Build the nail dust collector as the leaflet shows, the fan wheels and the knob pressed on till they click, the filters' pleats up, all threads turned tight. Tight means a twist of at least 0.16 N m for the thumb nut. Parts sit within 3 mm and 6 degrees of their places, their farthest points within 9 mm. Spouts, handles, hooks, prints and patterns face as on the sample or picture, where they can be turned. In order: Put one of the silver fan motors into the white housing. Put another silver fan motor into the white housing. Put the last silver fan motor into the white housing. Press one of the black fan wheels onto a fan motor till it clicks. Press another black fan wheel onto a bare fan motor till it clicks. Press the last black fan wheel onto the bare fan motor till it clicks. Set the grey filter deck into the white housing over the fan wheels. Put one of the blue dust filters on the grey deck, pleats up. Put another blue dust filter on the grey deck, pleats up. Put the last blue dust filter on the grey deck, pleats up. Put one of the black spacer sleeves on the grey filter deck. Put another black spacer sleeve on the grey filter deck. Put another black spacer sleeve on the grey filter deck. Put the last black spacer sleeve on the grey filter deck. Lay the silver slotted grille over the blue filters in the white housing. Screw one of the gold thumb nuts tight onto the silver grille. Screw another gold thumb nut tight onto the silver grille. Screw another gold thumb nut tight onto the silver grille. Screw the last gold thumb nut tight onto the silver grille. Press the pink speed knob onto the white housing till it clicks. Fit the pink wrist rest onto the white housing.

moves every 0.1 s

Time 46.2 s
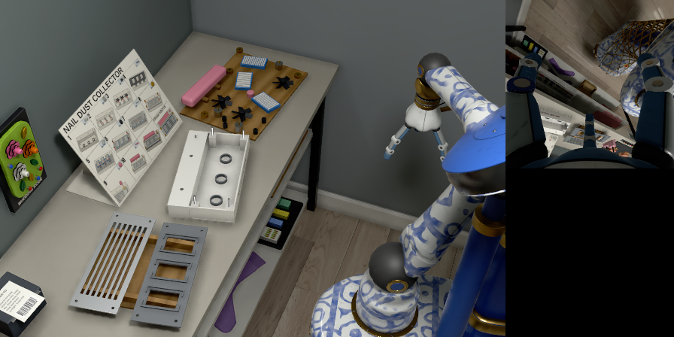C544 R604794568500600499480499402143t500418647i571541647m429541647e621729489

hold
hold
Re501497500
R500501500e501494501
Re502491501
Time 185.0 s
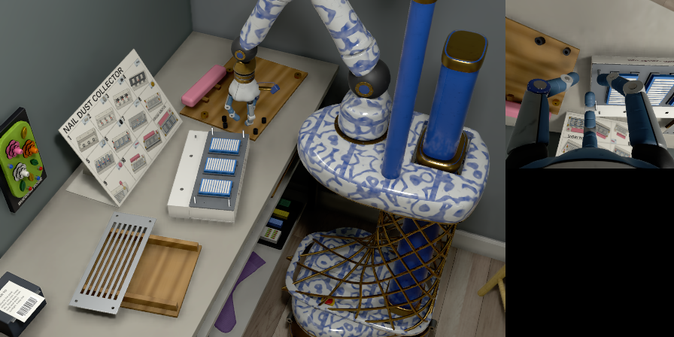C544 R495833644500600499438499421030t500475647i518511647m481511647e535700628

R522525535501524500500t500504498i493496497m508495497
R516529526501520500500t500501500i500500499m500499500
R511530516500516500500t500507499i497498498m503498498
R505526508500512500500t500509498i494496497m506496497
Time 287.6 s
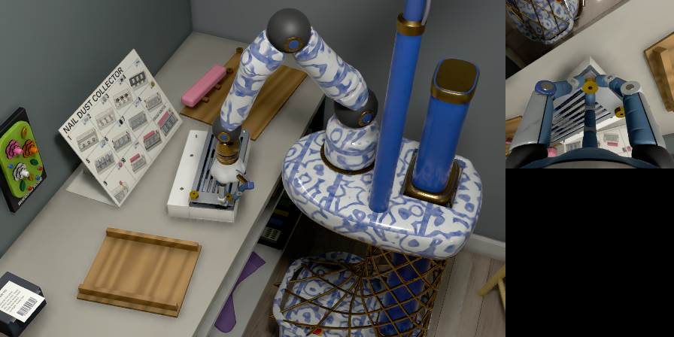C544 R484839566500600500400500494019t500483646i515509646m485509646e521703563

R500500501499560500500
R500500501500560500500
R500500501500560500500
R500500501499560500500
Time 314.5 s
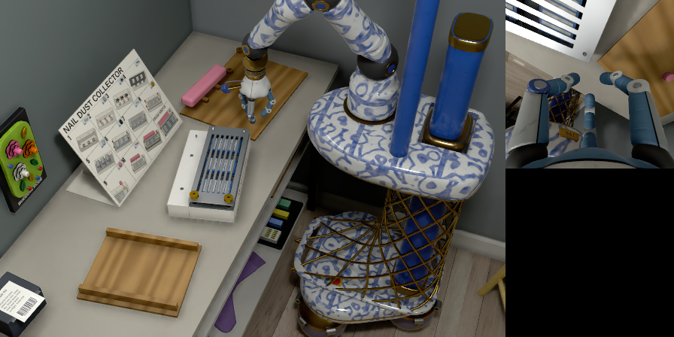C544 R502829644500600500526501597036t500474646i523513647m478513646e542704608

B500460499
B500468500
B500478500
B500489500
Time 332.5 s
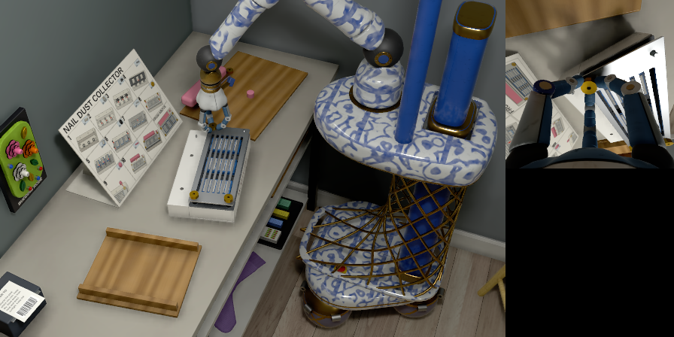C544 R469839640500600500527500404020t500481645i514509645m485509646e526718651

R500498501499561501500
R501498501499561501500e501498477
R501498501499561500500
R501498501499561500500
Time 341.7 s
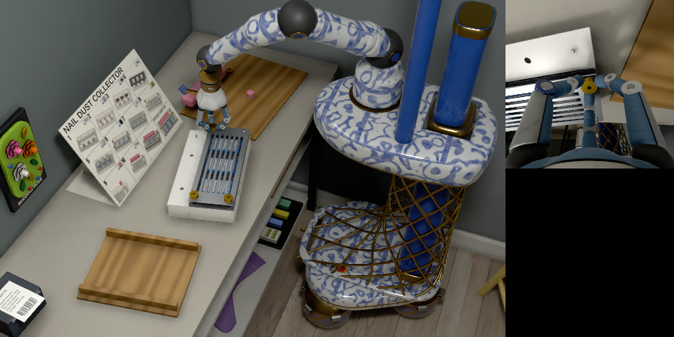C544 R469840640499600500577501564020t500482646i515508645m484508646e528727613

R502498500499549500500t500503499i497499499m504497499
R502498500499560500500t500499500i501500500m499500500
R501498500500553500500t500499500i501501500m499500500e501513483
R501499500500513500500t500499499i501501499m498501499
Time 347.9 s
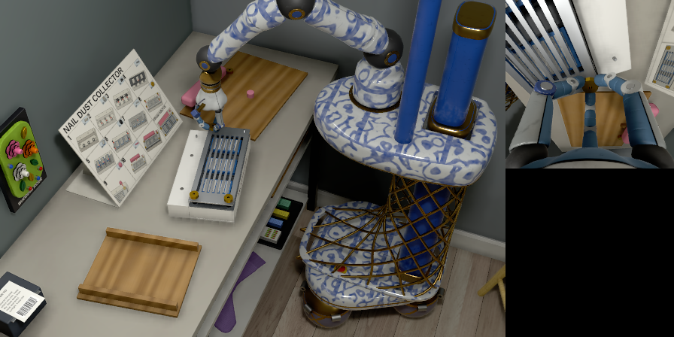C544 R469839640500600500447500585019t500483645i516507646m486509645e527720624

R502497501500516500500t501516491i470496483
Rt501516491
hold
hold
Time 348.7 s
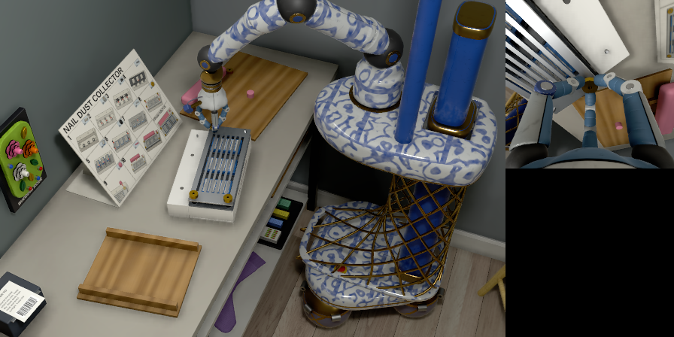C544 R470840640500600500486500599019t500484645i516507646m485510645e528722621

R500497500500516500500
R500497500500507500500t501516491i469498482m518478484
hold
hold
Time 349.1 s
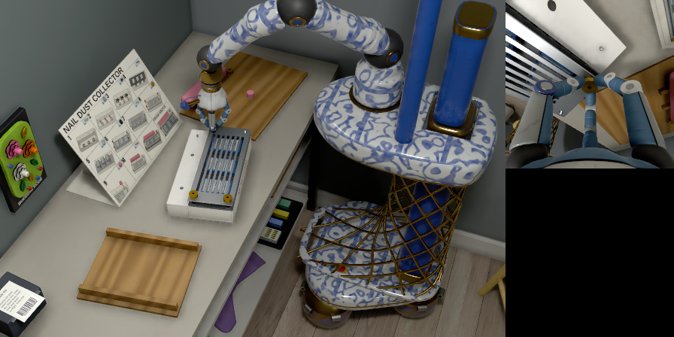C544 R470839640500600500500500600019t500483645i516507646m486510645e528722620

R501497500500516501500e502502491
R501497499500529501500
R500497499500523500500t501517491i469499482m517476484
Rt501517491i473495484m515475484
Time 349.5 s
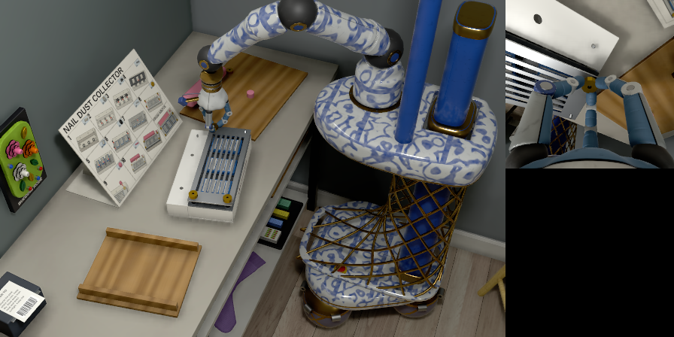C544 R470839640500600500524500597018t500483645i513510645m487511645e528724617

hold
Rt501517491i475493485
R500497499500503501500
R500497499500514501500
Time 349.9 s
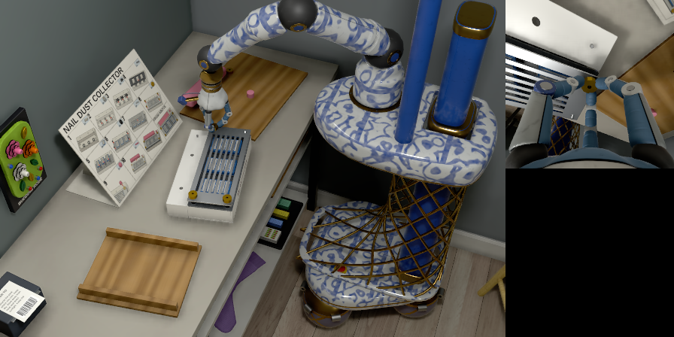C544 R470839640500600500528500596018t500483645i512511645m487511645e528724616

R500497499499525500500t501517491i475492485m515474484
R500497499499530500500
R500497499500531500500
R500497499500532500500t501518491m514473484
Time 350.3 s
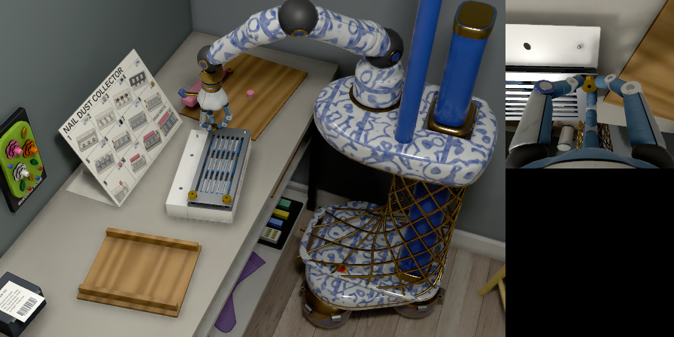C544 R470839640500600500561500579018t500482645i514509645m488511645e528726613

R499497499500531501500
R499498499500520501500t501518490i473495484m512471484
hold
R500498500500503500500t501518490i470496483m514476485
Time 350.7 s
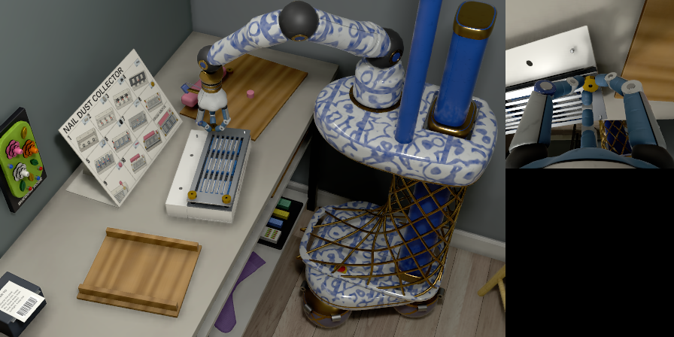C544 R470839639500600500580500559019t500483645i517508646m485504645e528727611

R500498501t501518490m515482486
R500498501500503500500t501518490i469495482
R500498501500511500500t501518490m516483486
R500498500500520500500t501518490
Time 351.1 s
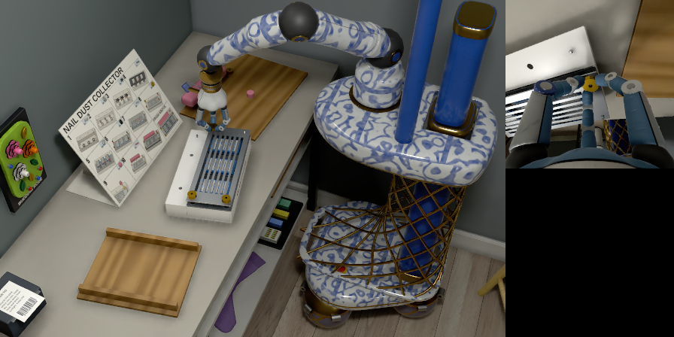C544 R470839639500600500586500552019t500483645i517507646m485505645e528727610

R500498500499525500500t501518490
R500498500499525500500t501517491
R500498500500516500500t501516491m518479485
Rt501515491i468499482m519478484
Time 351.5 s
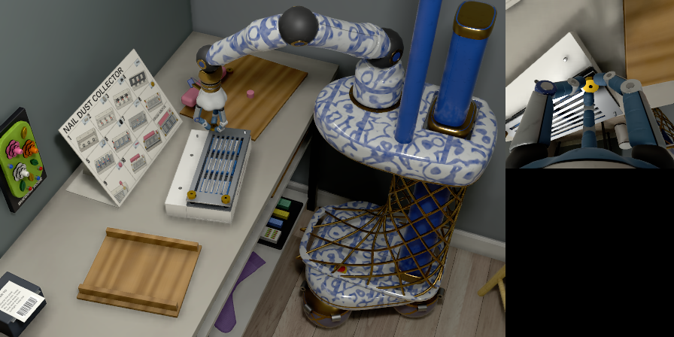C544 R469839640500600500596500528019t500484644i517505646m484507645e528729609

Rt501515492i468500482
Rt501513493m520489487
Rt501509496i475495487m516493491
R501498500500497500500t500503499i491499497m506497498
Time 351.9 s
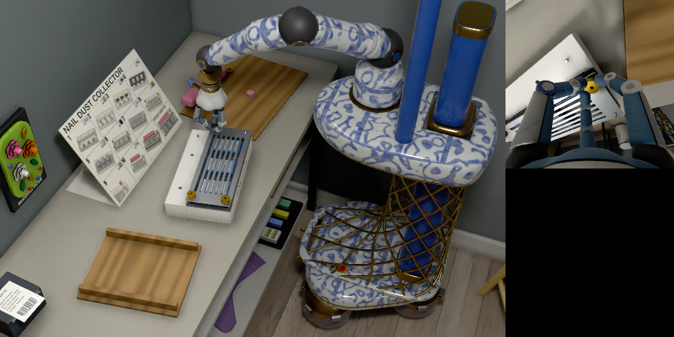C544 R469839640500600500596500528017t500487644i516507646m483501645e528729608

R501498500500493500500t500499500i501500500m500499500
R501499501500491500500t500498500m499500500
R500499501500491500500t500498499i501500499m499500499
R500499501500490500500t500498499i501501499m498501499
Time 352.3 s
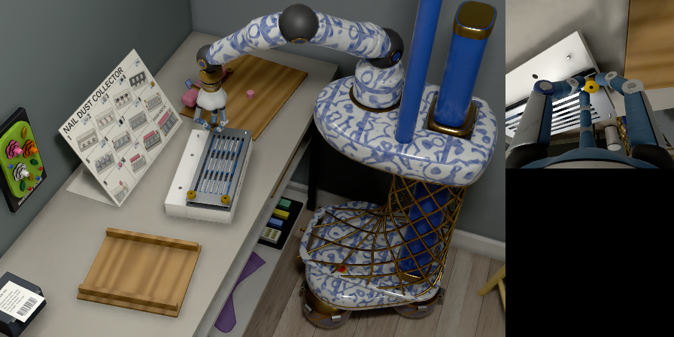C544 R469839640500600500591500540021t500484643i518507646m480501645e528728610

R500500501500485500500t500496500i503502500m497502500e500499502
R500500501500470500500t500498500i503502500m497502499
R500500501501456500500m498502500
R500499501501449500500m499502500
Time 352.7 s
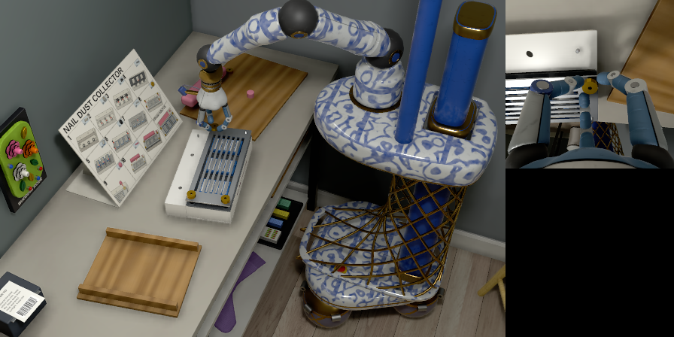C544 R469839640500600500562500579028t500482643i521509646m477503644e528726613

R500499500501449499500
R500500500500459499500m501500500
R499500500500473500500
R500500500500486500500
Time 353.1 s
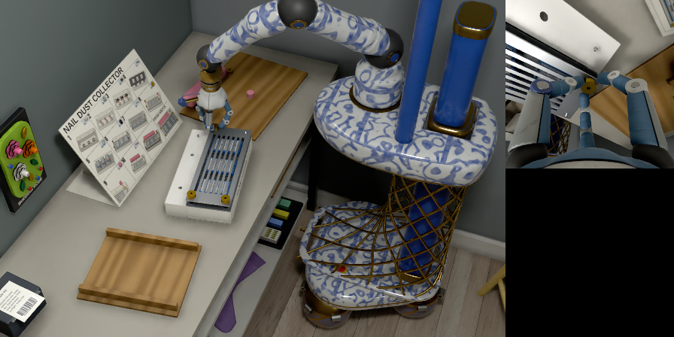C544 R469839640500600500514500599028t500482643i521509646m476502645e528723618

hold
Rm502501500
Rm502501500
hold
Rm503501500
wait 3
R499501501
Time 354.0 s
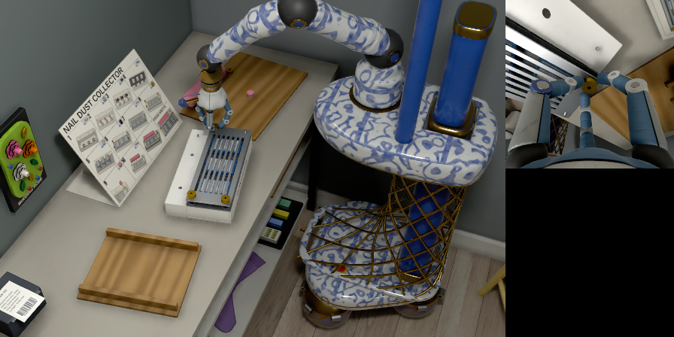C544 R470839640500600500512500599027t500482643i521509646m478503645e528723619

Rt500500501
hold
hold
R500501500
Rt500495503i495500501m502509502
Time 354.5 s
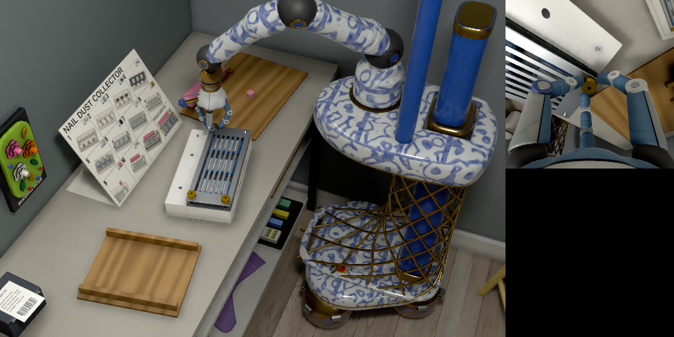C544 R469839640500600500512500599027t500481644i521509646m478503645e528723619

Rt500495502i491498501
Rt500500501i496500498m506504499
Rt500512495i487494493m516493493
Rt500520491i481489486m525487486
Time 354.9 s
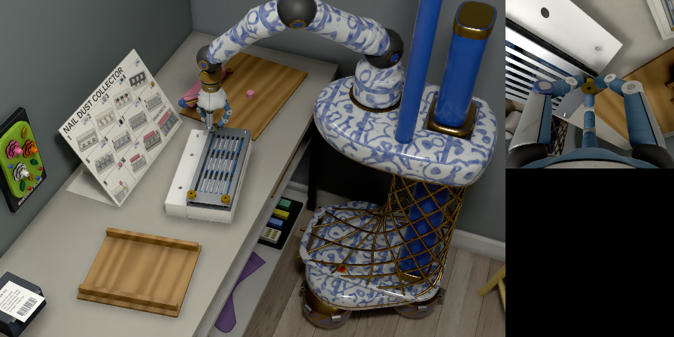C544 R469839640500600500512500599022t500481645i514508645m482510645e528723619

Rt500519490i479488486m526486484
Rt500515493i483490489m522488487
Rt500515492i481490488m524487485
R501499500500508500500t500516491i480490487m525486484
R502499500500523501500
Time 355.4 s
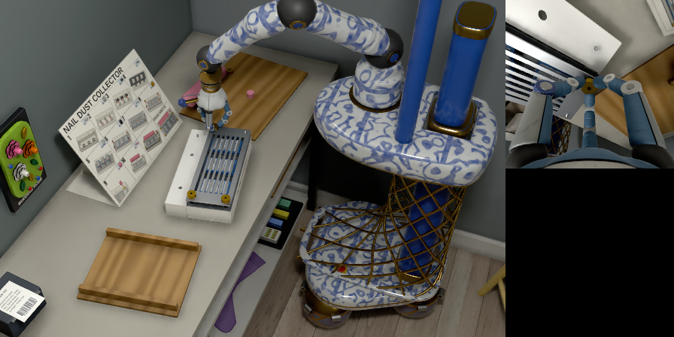C544 R469840640500600500517500599018t500483645i513507644m483509645e528723618

R502499499500534501500e502505486
R503499499499538500500t500510495i484496492m516488490
R502499499499530500500t500510496i483499493m513486492
R502499499500515500500t500512495i477500490m512482491
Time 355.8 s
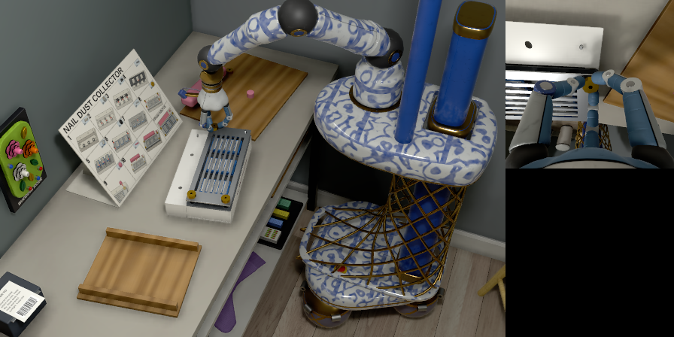C544 R470840640500600500562500579019t500484645i518501644m490514644e528725614

Rt500514493i473500487m512479489
R501499500t500516491i469500484m513477486
Ri469501484m513476486
Rt500508496i483499493m509489494
R501498500t500499500i500500501m501500500
Ri501501500m499500500
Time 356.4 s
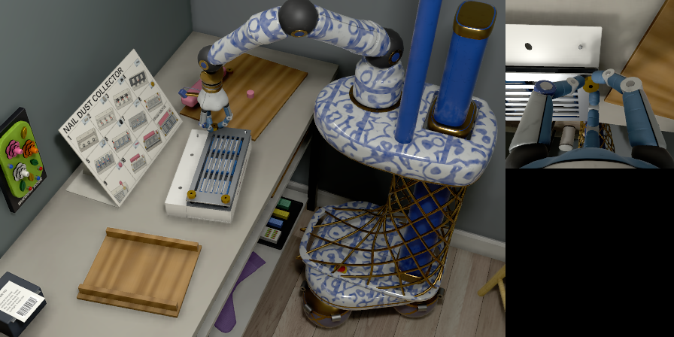C544 R470839640500600500563500578021t500483645i520501645m490515645e528725613

R501498500t500498500i501501500m498500500
R501498500t500498500i501502500m497500500
Rt500498500i501502500m497501500
R500498500t500495501i503506501m493500501
